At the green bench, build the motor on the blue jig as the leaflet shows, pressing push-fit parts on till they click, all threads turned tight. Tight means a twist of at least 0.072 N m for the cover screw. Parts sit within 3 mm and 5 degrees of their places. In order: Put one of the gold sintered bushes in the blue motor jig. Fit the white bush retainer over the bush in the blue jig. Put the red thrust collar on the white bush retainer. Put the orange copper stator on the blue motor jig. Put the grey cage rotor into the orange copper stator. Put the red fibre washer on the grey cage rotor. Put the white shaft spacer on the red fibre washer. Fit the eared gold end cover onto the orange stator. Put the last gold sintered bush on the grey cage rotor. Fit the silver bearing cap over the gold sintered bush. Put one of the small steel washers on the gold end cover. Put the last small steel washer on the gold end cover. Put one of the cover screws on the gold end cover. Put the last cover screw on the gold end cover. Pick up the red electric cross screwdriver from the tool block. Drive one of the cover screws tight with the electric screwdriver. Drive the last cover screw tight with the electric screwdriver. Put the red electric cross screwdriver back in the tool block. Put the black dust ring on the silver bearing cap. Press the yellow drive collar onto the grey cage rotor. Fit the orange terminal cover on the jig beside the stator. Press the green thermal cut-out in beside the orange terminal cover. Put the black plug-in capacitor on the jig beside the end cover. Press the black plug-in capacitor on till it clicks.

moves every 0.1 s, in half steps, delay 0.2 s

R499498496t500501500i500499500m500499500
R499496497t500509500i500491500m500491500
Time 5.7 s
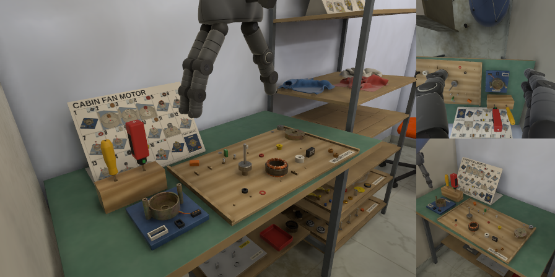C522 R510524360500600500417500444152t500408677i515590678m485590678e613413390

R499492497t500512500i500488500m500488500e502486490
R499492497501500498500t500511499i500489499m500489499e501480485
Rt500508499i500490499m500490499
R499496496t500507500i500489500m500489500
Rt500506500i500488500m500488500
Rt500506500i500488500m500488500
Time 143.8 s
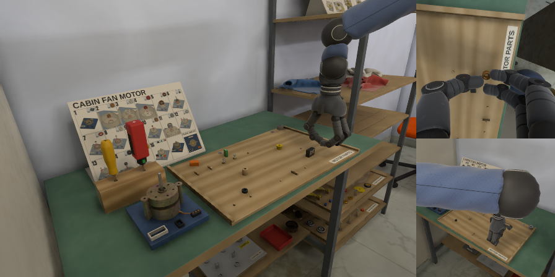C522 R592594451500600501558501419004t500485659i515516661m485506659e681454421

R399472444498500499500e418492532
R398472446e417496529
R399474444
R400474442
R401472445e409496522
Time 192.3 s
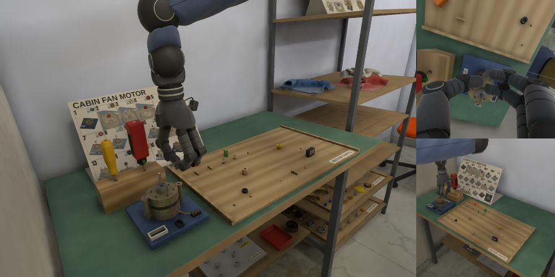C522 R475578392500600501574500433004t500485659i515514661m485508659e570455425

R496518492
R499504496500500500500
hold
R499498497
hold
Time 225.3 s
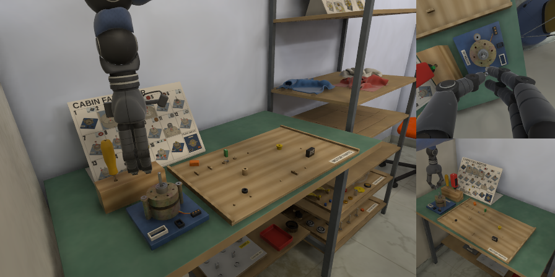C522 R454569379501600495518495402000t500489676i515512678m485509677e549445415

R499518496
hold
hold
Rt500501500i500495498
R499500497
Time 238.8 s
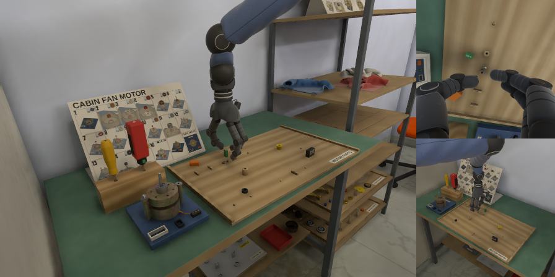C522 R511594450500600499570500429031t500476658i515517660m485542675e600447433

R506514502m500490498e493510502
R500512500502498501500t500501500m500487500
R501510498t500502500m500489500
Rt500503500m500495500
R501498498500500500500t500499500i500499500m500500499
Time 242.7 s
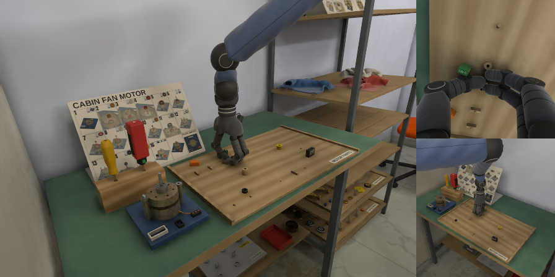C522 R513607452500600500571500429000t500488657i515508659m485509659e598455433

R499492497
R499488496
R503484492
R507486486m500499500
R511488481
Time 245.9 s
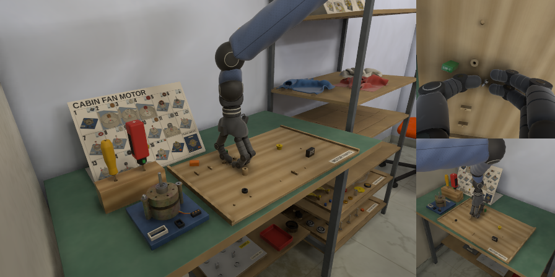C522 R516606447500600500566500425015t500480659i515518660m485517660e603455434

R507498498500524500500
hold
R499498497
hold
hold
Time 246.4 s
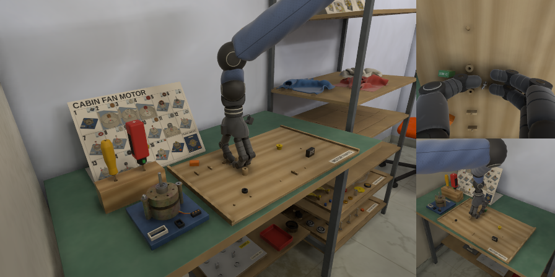C522 R517607447500600499554500416014t500481659i515518660m485517660e605457434

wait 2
R499498497t500500499
hold
Rt500503500i500496500m500496500
Rt500505500i500495500m500495500
R501498498i500495500m500495500
Rt500504500i500495500m500495500
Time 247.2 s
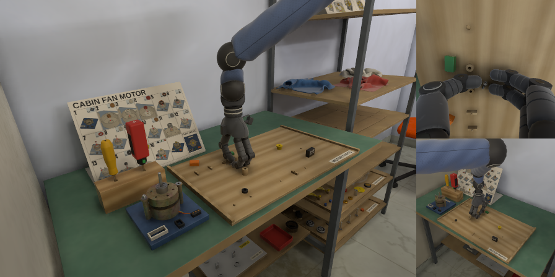C522 R517607447500600499554500416009t500483658i515515660m485515660e605457434

R499500497t500503500i500495500m500495500
Rt500503500i500495500m500495500
Rt500504500i500496500m500496500
Rt500500499i500500499m500499500
R501498496t500501499i500500499m500498499
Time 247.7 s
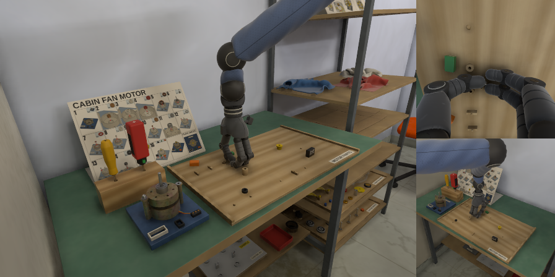C522 R517607447500600499554500416000t500488658i515508660m485509660e605457434

Rm500498498
R501500498t500503499i500498500m500497499
hold
hold
hold
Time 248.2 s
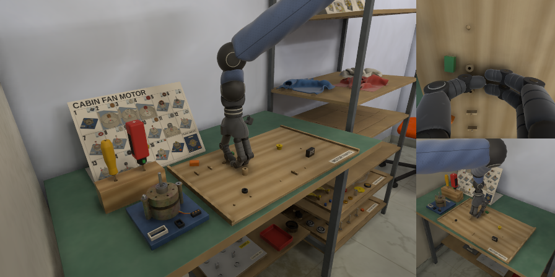C522 R517607447500600499554500416000t500488658i515507659m485509660e605457434

R499490497
R499482497
R499470497
R501462496
R501462496
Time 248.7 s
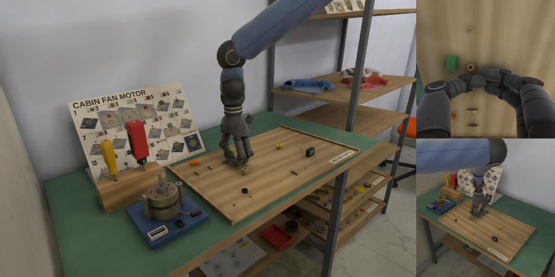C522 R517604448500600500554500416000t500488658i515506659m485509660e606455434

R501468496
R499480497
hold
hold
hold
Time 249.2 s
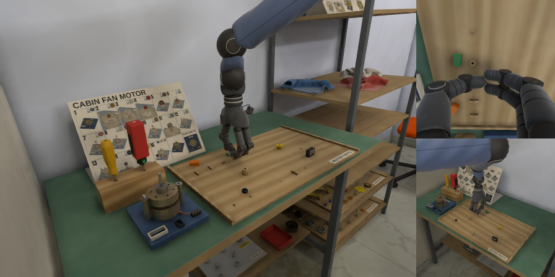C522 R517598447500600500554500416000t500488658i515506659m485509660e608451434

R499484496501506496500
R496470492502512494500
R488464485502522490500
R483466477499532485500
R474468471499540480500
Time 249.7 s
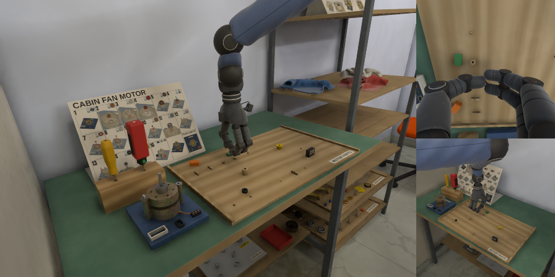C522 R517593446504600500546498411000t500489658i515506659m485509661e605449434

R471474468497544480500e422502486
R471482468495544479500
R475484470494544481500
R477488470492544480500
R478488473490544481500e422498480
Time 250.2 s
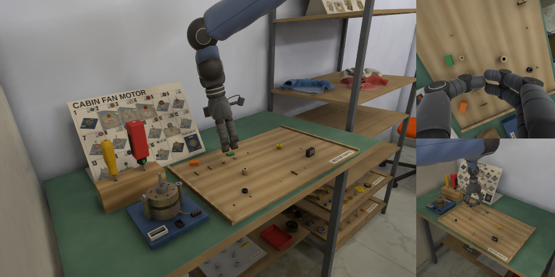C522 R510588439519598492507490401000t500489658i515506659m485509661e589450431

R478490473487542483500e420482473
R477486475487542483500e429492478
R480490473487542484500e444506479
R480490478486542486500e457510484
R484488479484540490500e464508487
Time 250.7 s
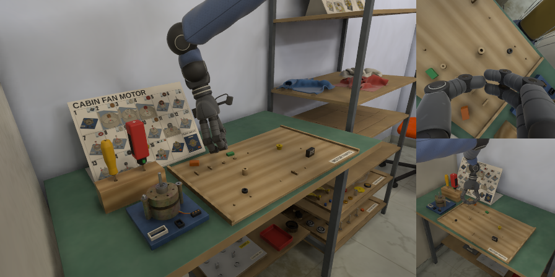C522 R505586431526592472466481408000t500489658i515506659m485509661e572449426

R486494476483540489500e474526490
R482488479482542491500e485524495
R486498476481540493500e496530499
R487492478482540496500e514530507
R487492476482540498500e529538513
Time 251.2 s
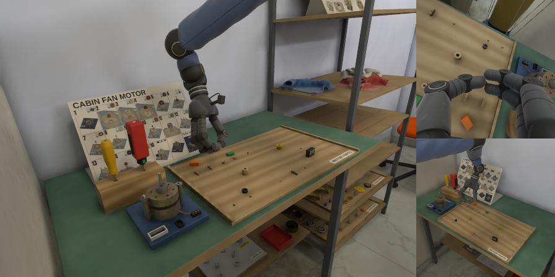C522 R500583426519584449433473431000t500489658i515506659m485509661e569452425

R487494476481540499500
R487494476480540501500
R487492476480540503500
R487492476480540503500
R488492474481540506500
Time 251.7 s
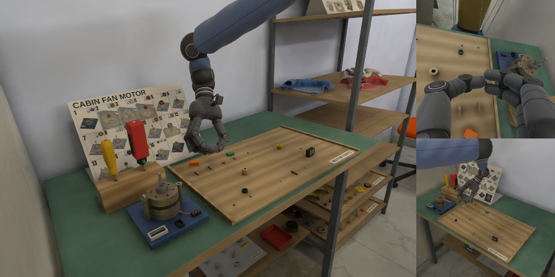C522 R495581420498573432413465465000t500489658i515506659m485509661e585463430

R486494474482540508500
R488492474481540510500t500503499i500499500m500497499
R488492474483540511500
R486492474484540513500
R487492472486540514500t500503498m500497499
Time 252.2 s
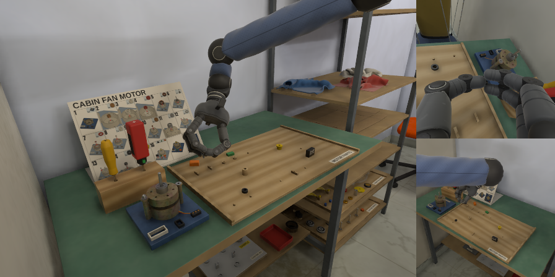C522 R491580414468561427409458504000t500489659i515506659m485508660e613481431

R487492472488540515500
R485492471487540517500
R483492470489538519500
R484492469491538520500
R484492469493538519500
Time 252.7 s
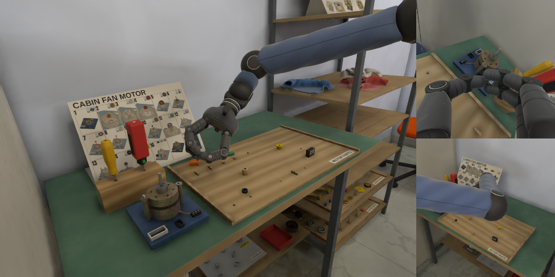C522 R486578407438547437423450538000t500489659i515505659m485508660e641502423

R482490468495540519500
R481490465497538520500
R480490463497538520500
R477490459499538521500
R475490459501538520500
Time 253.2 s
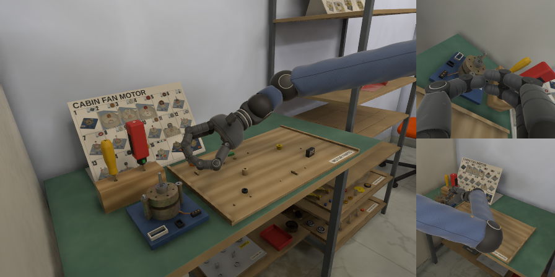C522 R481576400415533460448442563000t500489659i515505659m485508660e659519410

R473494456502536518500
R475502459503532516500e515562448
R483516470502522511500e506550460
R493524485502514507500e504534472
R498516495
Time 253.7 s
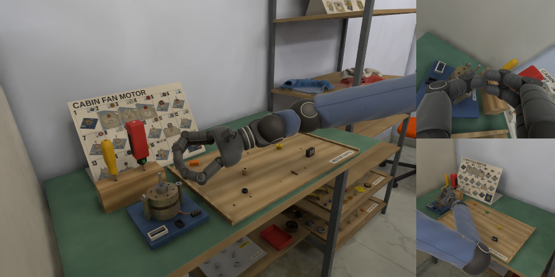C522 R474576391403521485475436573000t500489659i515505659m485508660e665534398

Rt500502498m500498499
hold
R499498496
R499498496502500501500m500498500
hold
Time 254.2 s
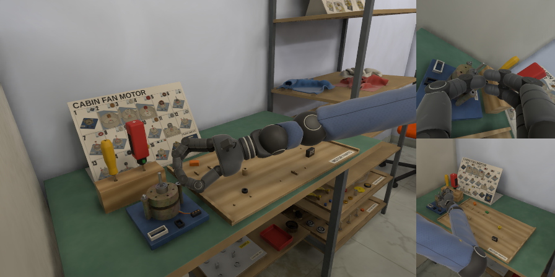C522 R474578391403520488478435573000t500489659i515505659m485508660e665537396

R499500497
R499504497501500496500
R501508498500500494500
R501508498501500492500
R501512496502500490500
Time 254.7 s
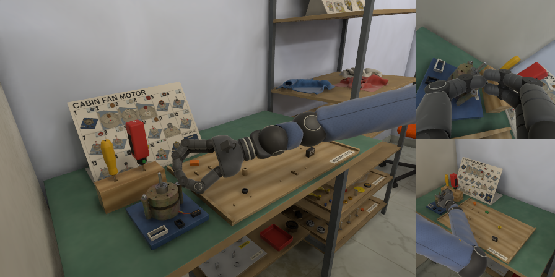C522 R474580391403522488476435573000t500489659i515505659m485508661e665537396

R499510497502500488500
R499508497
R499506497501500496500
R501506496
R501502496
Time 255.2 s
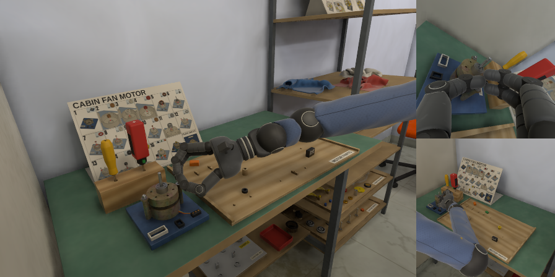C522 R474583391405529488472436572000t500489659i515505659m485508661e664535398

R499502497
R499500497
hold
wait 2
R501498498
hold
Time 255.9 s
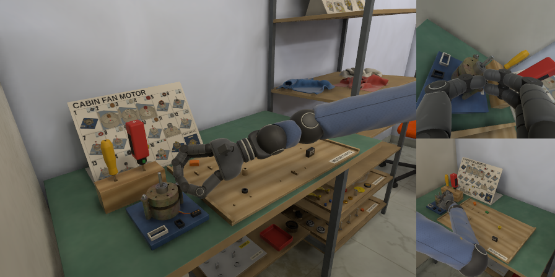C522 R475584391405529488472436572000t500489659i515505659m485508661e664536397

hold
hold
hold
R499500497
hold
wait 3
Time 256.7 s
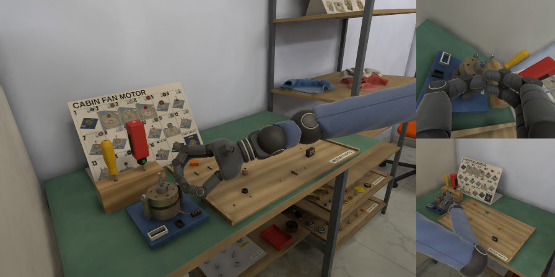C522 R475584391405529488472436572000t500489659i515505659m485508661e664536397

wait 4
R501500498
hold
R499500496
hold
R499498497t500501500m500498499
hold
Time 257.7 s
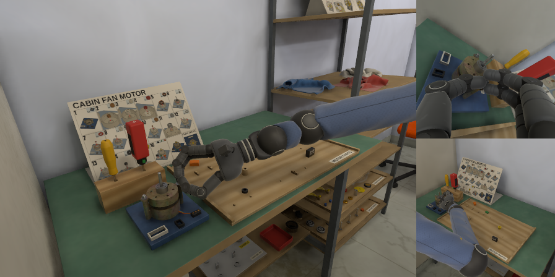C522 R475585391405529488472436572000t500490658i515505659m485507660e664536397

hold
hold
hold
hold
R499500497
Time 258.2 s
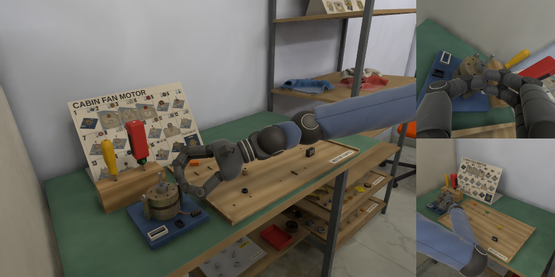C522 R475585391405529488472436572000t500490658i515505659m485505660e664536397

hold
R499498496
hold
hold
hold
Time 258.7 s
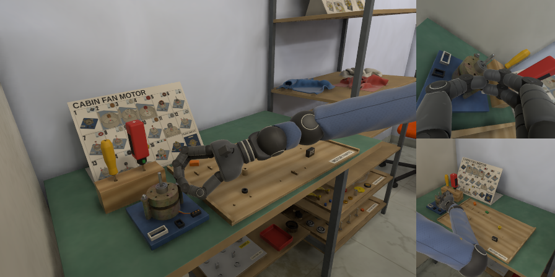C522 R475585391405529488472436572000t500490658i515505659m485505660e664536397

hold
R501500498
hold
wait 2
R499498497t500501499
Rt500502499i500499500
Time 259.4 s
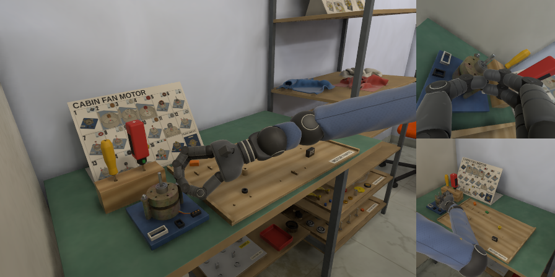C522 R475585391405529488472436572000t500490658i515505659m485506660e664536397

R499496497m500498499
hold
R499496497
R499494497t500501500m500499500
hold
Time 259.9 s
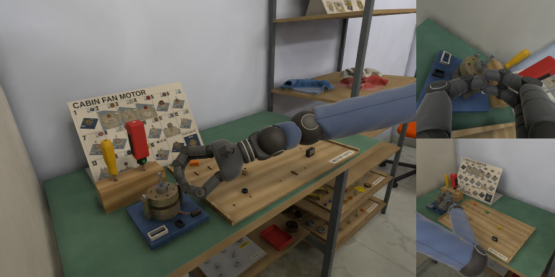C522 R475585391405529488472436572000t500491658i515505659m485505660e664536397

hold
hold
R501490498i500501500m500501500
R503480499
R504470499
R506466502499500497500i500499500
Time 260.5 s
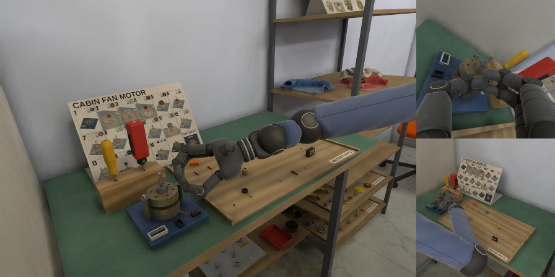C522 R475584391405529488472436572000t500491658i515506660m485505660e664536397

R508472503498498489500e502466524
R509482505497498478500e493456536
R506488507496496471500m500499499e480452542
R506490507496496464500e468450546
R505488508498494459500t500501499e452440555
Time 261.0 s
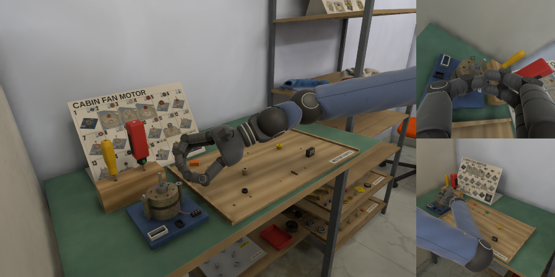C522 R477578393410541486463443573000t500491658i515506660m485506660e663527404

R506490507500492453500t500502499i500499499
R506490507503490450500
R505488508507488447500
R504490508511484447500i500498499m500497499
R504488508516482444500
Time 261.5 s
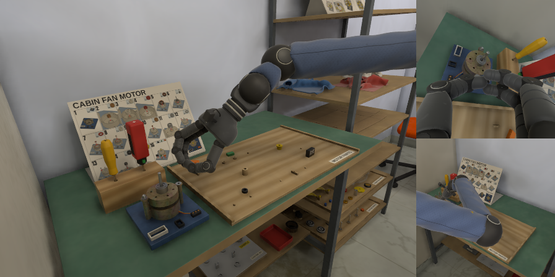C522 R479577395430569482442459570000t500492658i515505659m485506659e651515415

R504490508519480441500e336408546
R504486508525476439500
R505486508528474442500
R510486508525478454500e361418507
R512486509522480463500e389400506
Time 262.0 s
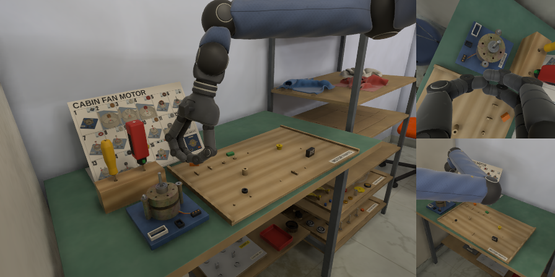C522 R482575398478597489415487551000t500492658i515505659m485505659e606490428

R522486516517482470500e412376508
R544484544511490481500e469362516
R567486567e530366522
R575502574e551388518
R570522570e548438513
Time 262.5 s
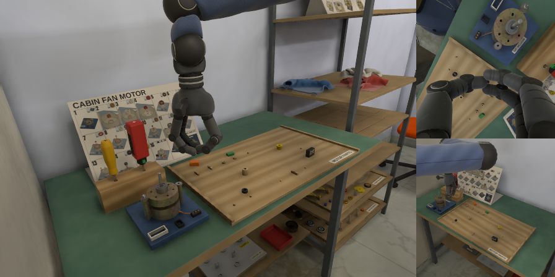C522 R492572408499600501408499540000t500492658i515505659m485505659e594459432

R556536561e546486508
R542544547e538518506
R521550525
R505556504
R500554496
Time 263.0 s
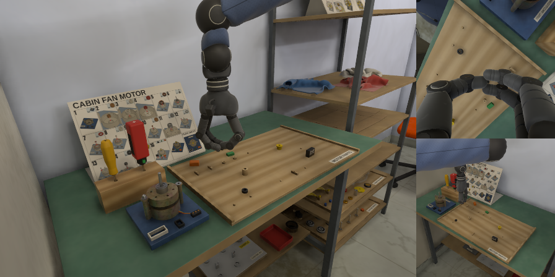C522 R506582423500600500408500539000t500492658i515505659m485505659e604453434

R498544495
R501536496
R501526496
R501512496
hold
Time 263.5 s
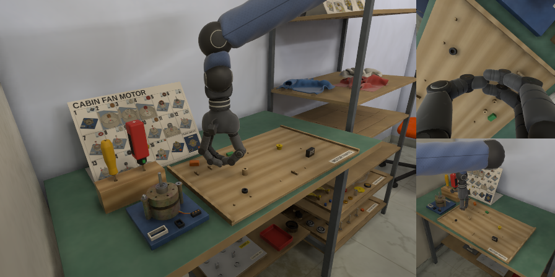C522 R506595423500600500408500540000t500492658i515505659m485505659e603462433

hold
hold
R499508497e492504499
R499520497
R499528497
R498530499
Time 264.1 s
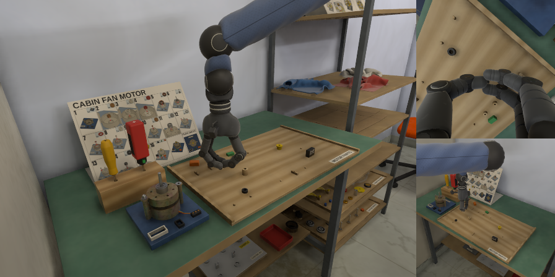C522 R506597423500600500408499539000t500492658i515505659m485505659e602463433

R499530497
R499526496
R499518497
R499512497
hold
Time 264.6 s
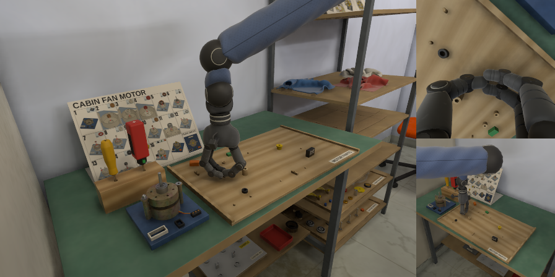C522 R506605423500600500408500540000t500492658i515505659m485505659e601468432

hold
hold
Rt500501499i500499500m500500499
Rt500496499i500505500m500505500
Rt500491501i500510501m500511501
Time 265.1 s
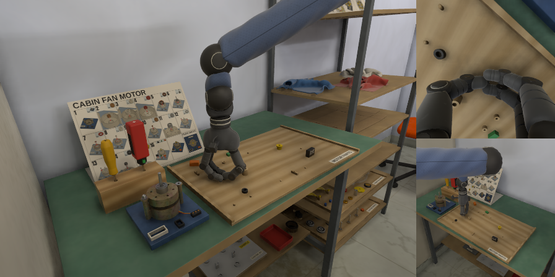C522 R505606423500600500408499539000t500492658i515505659m485505659e601468432

Rt500490501i500512501m500512501
hold
hold
hold
hold
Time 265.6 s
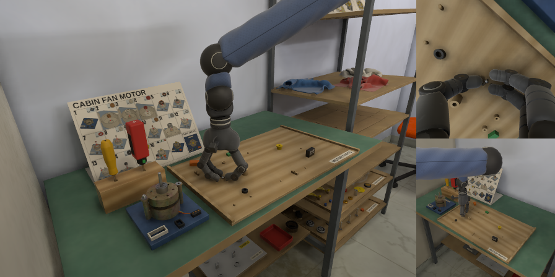C522 R505606423500600500408499539014t500481659i515518660m485517660e601468432

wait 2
R497498497501516498500
R493498495501532498500e492510497
R489498494500538500500e492512497
R489496494500536500500
R496498494500522500500
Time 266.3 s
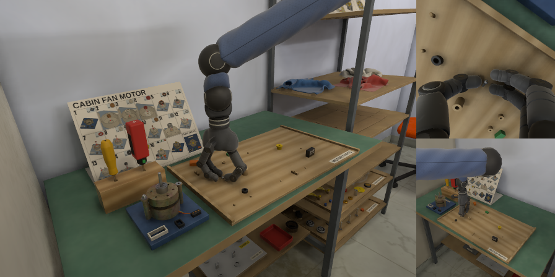C522 R505606423500600500415500553014t500481659i515518660m485517660e600469432

R499500497
hold
R499500497
hold
hold
hold
